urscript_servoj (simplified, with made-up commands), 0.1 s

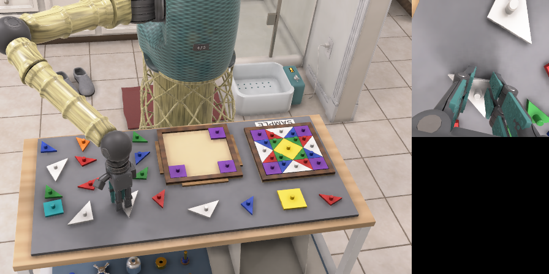R joints 109 54 58 100 98 72 -66, 756 -340 879, 1 0 -100, -95 -31 -1, 27. Torso joints 615. Base. Camera 1800 -341 2124, -71 17 -68, 18 98 6
servoj([1.9002, 0.9374, 1.0180, 1.7528, 1.7125, 1.2552, -1.1444])
rq_move(194)
set_torso([0.615])
set_base([0.000, 0.000, 0.0000])

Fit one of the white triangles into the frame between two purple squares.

servoj([1.9013, 0.9343, 1.0153, 1.7525, 1.7079, 1.2587, -1.1409])
rq_move(255)
